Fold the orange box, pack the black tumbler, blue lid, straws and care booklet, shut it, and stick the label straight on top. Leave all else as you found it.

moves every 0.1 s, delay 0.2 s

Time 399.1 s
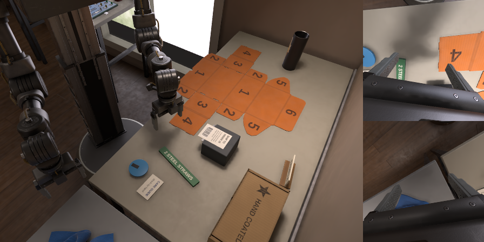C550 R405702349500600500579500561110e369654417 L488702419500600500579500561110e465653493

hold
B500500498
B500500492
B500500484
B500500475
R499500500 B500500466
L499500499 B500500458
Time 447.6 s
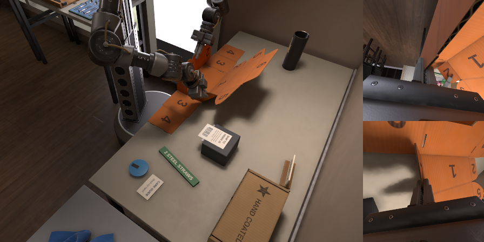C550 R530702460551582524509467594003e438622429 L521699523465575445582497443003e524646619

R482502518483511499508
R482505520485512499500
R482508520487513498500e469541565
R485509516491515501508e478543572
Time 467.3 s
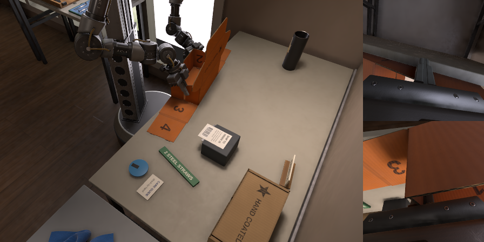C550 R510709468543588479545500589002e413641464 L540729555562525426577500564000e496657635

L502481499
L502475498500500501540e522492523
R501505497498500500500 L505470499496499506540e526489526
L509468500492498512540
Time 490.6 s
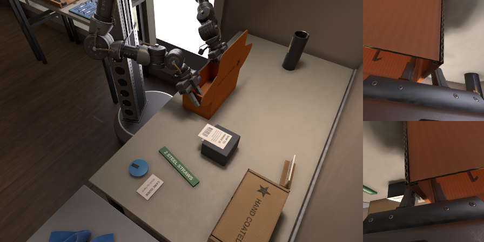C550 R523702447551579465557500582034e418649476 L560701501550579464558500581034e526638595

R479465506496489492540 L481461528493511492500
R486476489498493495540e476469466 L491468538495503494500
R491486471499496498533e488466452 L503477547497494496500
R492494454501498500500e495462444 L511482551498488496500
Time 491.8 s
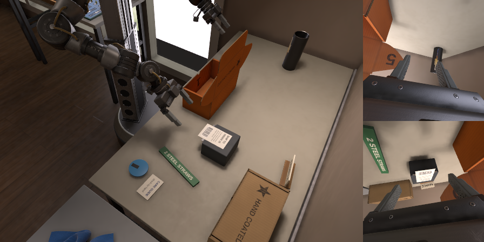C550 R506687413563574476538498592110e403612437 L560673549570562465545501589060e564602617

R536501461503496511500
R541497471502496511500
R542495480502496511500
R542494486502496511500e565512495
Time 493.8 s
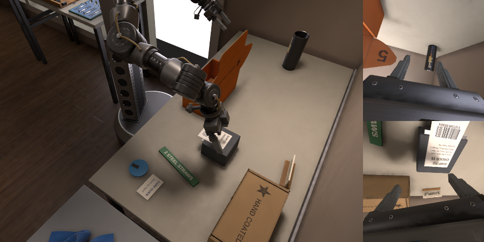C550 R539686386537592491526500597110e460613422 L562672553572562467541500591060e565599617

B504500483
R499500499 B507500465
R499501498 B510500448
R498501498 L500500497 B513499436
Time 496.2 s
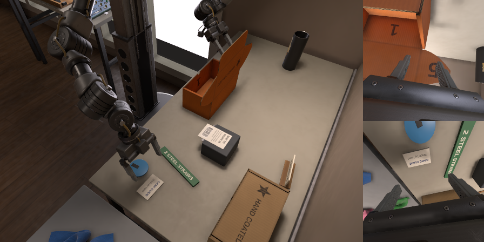C550 R473693361530593477560500580110e414619423 L558678507554562443573500569060e585605565

hold
hold
hold
hold
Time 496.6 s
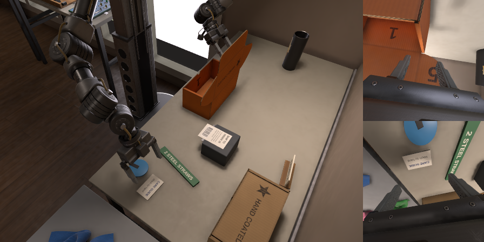C550 R473695360530593477560500580110e414622423 L558681507554562443573500569060e585608565

R495520499500501500500
R490538498500502500500
R491546498500502501500
R497540495
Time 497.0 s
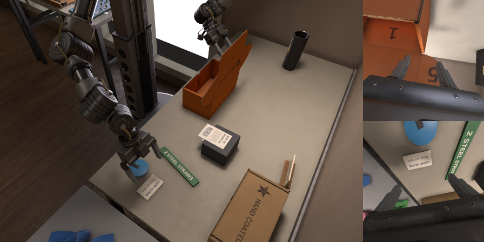C550 R473696360531592477560500580110e414623424 L558681507554562443573500569060e585608565

R503536494
R506533494
R507525495
R505517497
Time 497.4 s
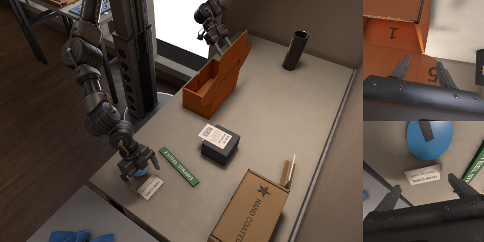C550 R471714359530593477562500579110e422628425 L558681507554562443573500569060e585608565

R502508498
hold
hold
R500502500500500500497
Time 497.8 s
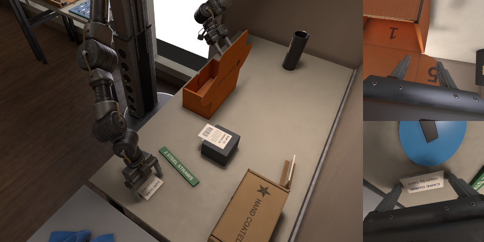C550 R473722357529593477562500579110e433628424 L558681507554562443573500569060e585608565

hold
hold
R500502499500500500497
hold
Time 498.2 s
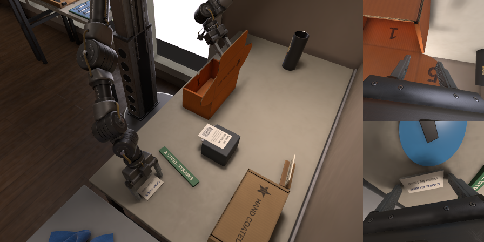C550 R473722357530593477562500579108e433628424 L558681507554562443573500569060e585608565

R500502500500500500497
hold
R500502500500500500497
hold
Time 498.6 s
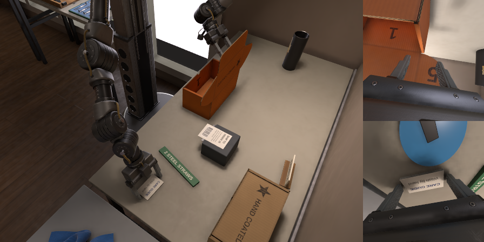C550 R473722357530593477562500579102e433628424 L558681507554562443573500569060e585608565

R500502500500500500497
hold
R500502500500500500497
hold
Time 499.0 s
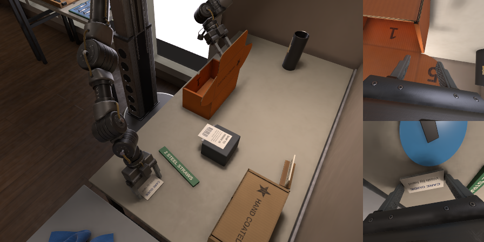C550 R473722357530593477562500579097e433628424 L558681507554562443573500569060e585608565

R500502500500500501497
hold
R500502500500501500497
hold
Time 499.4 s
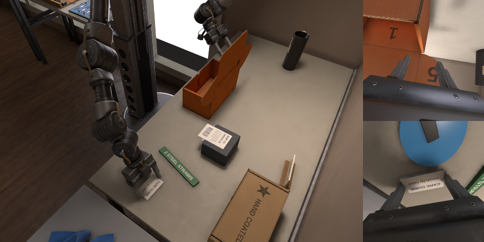C550 R473722357530593477562500579091e433628424 L558681507554562443573500569060e585608565

R500502500500500500497
hold
hold
R500501500
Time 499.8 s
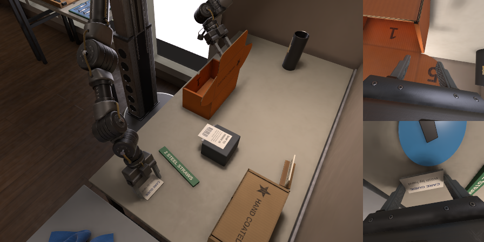C550 R473722357530593476562500578090e433628424 L558681507554562443573500569060e585608565

R500496500
R500488500
R500473499
R499463501
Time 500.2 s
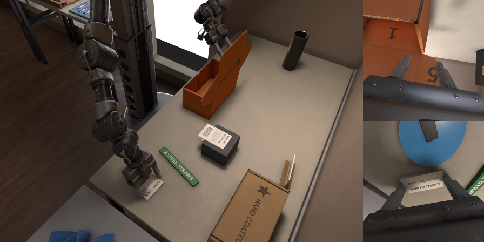C550 R473722357529593477562500579090e432628425 L558681507554562443573500569060e585608565

R499470501
hold
hold
hold
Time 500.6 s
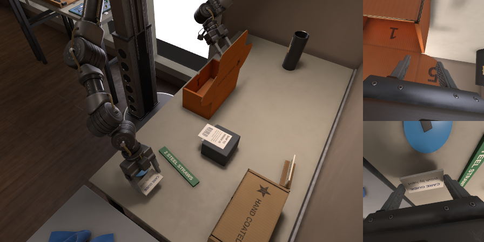C550 R473711357529593476562500578090e422626424 L558681507554562443573500569060e585608565

hold
hold
hold
R499499501
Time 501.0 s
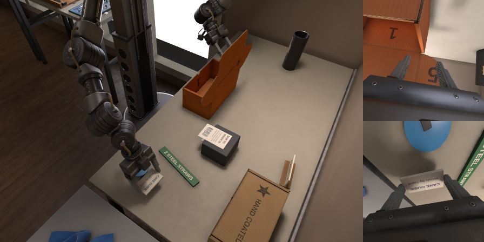C550 R473710357529593477562500578090e422626424 L558681507554562443573500569060e585608565

hold
hold
hold
R509495520500495500500 L509501510500496504540
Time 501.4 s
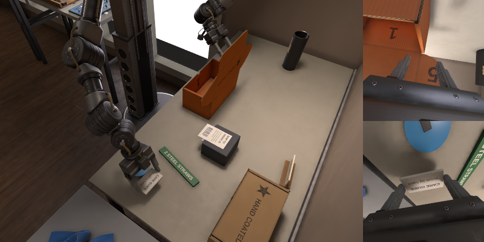C550 R472710357530593477562500579090e422626424 L558681507554562443573500569060e585608565

R519490540501490499500 L517503519501492507540e515518547
R524486553501487498500 L523505526501490508540
R523483553501487498500 L523506527500491508533
R521483552501486498500 L523507525499492507500
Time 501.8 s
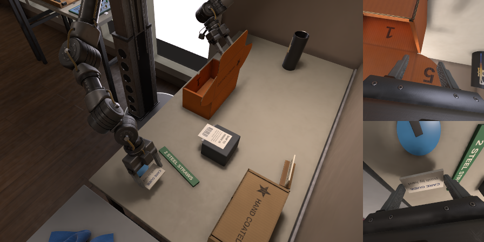C550 R476709364531593479557499582090e417628426 L561682510554565446569502572073e588612573

R519484551501486499500 L522508522498492506500
R518484551501485499500 L522508520498492504500
R518483553501485499500 L524510521498493503500
R518482553501485498500 L525510520497493501500
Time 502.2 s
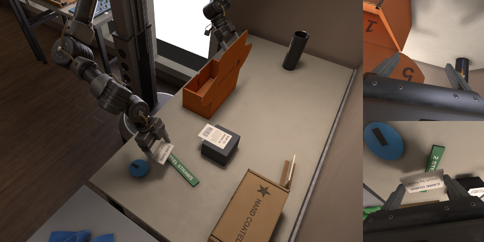C550 R485702385536592486541498591090e410630430 L570684520553570452559509580106e590620595

R518481553501484498500 L526511519497494500500e501499519
R519482552501484499500e502497497 L527510515497494498500e502497513
R519484552500484499500e506493492 L528512514497494497500
R520485552500484499500e510489488 L530509511496495495500
